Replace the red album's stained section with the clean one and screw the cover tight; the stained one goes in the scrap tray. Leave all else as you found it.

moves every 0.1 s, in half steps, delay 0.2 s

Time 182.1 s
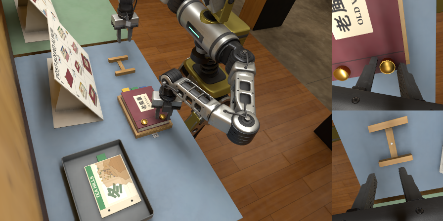C549 R480695513500600500410500457039e480640585 L529713419500600500597500523036e582655370

hold
hold
hold
L500502500500500500480
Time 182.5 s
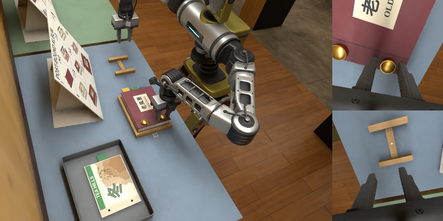C549 R480695513500600500410500457039e480640585 L529713419500600500587500550036e582655370

hold
L500500500
hold
L500500500500526500500
L500500500500570500500e498494501
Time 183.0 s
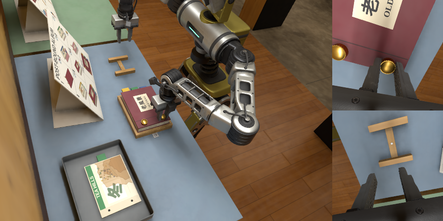C549 R480695513500600500410500457039e480640585 L529713419500600500587500550024e582655370

Re500504500 L500500500500600500500
L500500500500608500500e499492498
L500500500500610500500
L500500500500610500500
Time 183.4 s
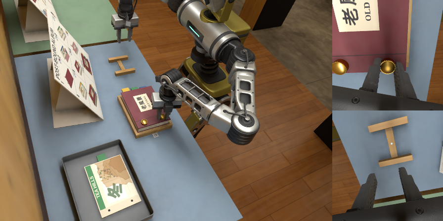C549 R480695513500600500410500457039e480641585 L529713419500600500600500497024e582654370

L500500500500610500500
L500500500500610500500
L500500500500610500500e502492499
L502500499500610500500
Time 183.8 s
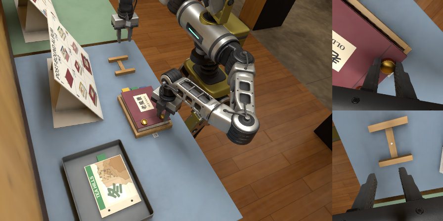C549 R480695513500600500410500457039e480641585 L529713419500600500558500418024e582655370

L502500499500610500500
L502500499500610500500
L502500499500610500500
L502500499500610500500e500492500
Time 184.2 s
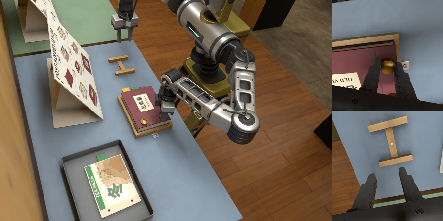C549 R480695513500600500410500457039e480640585 L529713419500600500489500401024e582654370

L502500499500610500500
L502500499499610498500
L501500497499610498500
L501500497500610500500
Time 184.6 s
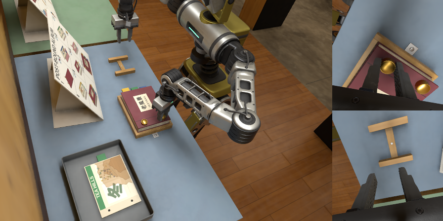C549 R480695513500600500410500457039e480640585 L529713419500600500419500441024e582653370

L501500497500610500500e500492500
L501500497500610500500
L501500497500610500500
L499500498500610500500
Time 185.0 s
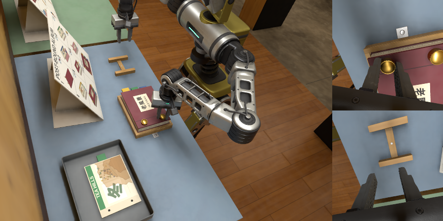C549 R480695513500600500410500457039e480640585 L529713419500600500405500530024e582652370

L499500498498610501500
L499500498498610501500e499492498
L499500498500610500500
L499500498500612500500
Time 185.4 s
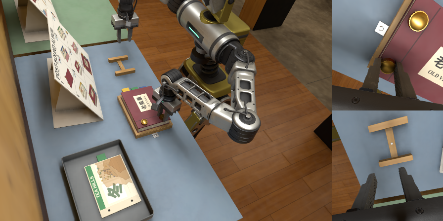C549 R480695513500600500410500457039e480640585 L529713419500600500449500586024e582652370

L499500498500612500500
L499500498500610500500
L499500498500584500500e499496498
L500500500500542500500
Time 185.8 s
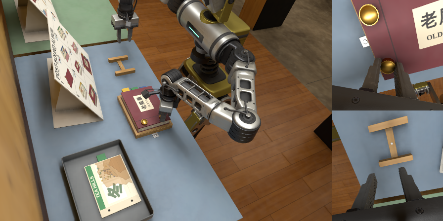C549 R480695513500600500410500457039e480640585 L529713419500600500529500596024e582652370

hold
hold
L500500500500500500512
hold
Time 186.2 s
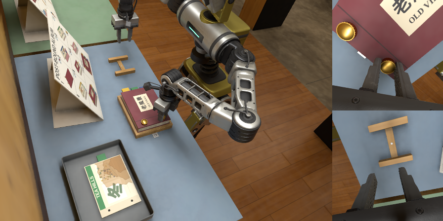C549 R480695513500600500410500457039e480640585 L529713419500600500555500583024e582651370

hold
hold
L500500500500492500500
L500500500500454500500
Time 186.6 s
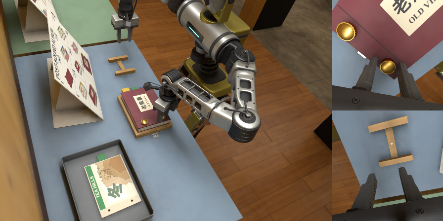C549 R480695513500600500410500457039e480640585 L529713419500600500555500584036e582651370

L500500500500412500500
L500500500500392500500e499500498
L500500500500390500500
L500500500500390500500
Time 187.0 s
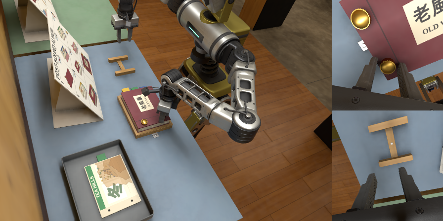C549 R480695513500600500410500457039e480640585 L529713419500600500493500600036e582652370

L500500500500390500500
L500500500500390500500e500500500
L500500500500390500500
L500500500500390500500
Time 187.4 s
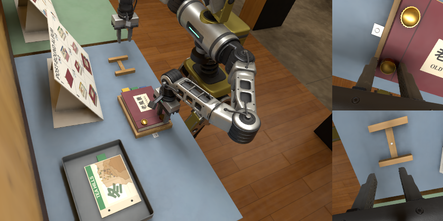C549 R480695513500600500410500457039e480640585 L529713419500600500422500562036e582652370

L500500500500390500500e498500501
L500500500500390500500
L500500500500390500500
L500500500500390500500
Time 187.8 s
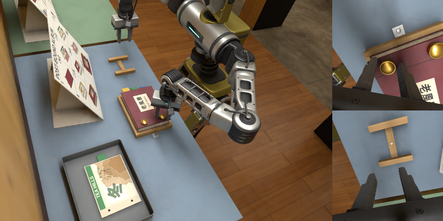C549 R480695513500600500410500457039e480640585 L529713419500600500400500495036e582653370

L500500500500390500500e497500502
L500500500500390500500
L500500500500390500500
L500500500502390499500e498500501
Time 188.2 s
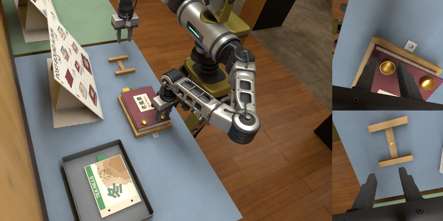C549 R480695513500600500410500457039e480640585 L529713419500600500437499423036e582653370

L500500500502390499500
L500500500500390500500
L500500500500390500500
L500500500500390500500e498500501
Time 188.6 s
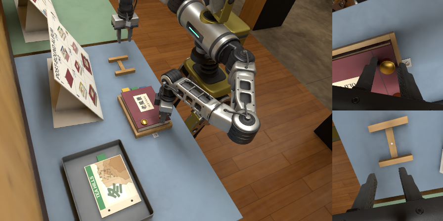C549 R480695513500600500410500457039e480640585 L529713419500600500524500403036e582654370

L500500500500390500500
L500500500500390500500
L500500500500390500500
L500500500500390500500e498500501
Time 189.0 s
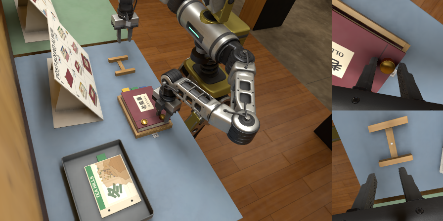C549 R480695513500600500410500457039e480640585 L529713419500600500583500444036e582655370

L500500500500390500500
L500500500500390500500
L500500500500396500500e502502499
L500500500500436500500
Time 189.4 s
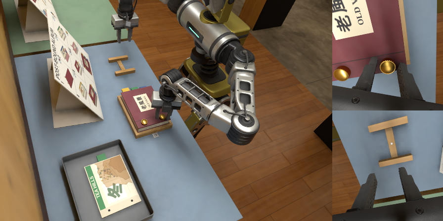C549 R480695513500600500410500457039e480640585 L529713419500600500597500523036e582655370

L500500500500478500500
hold
hold
L500500500500500500480
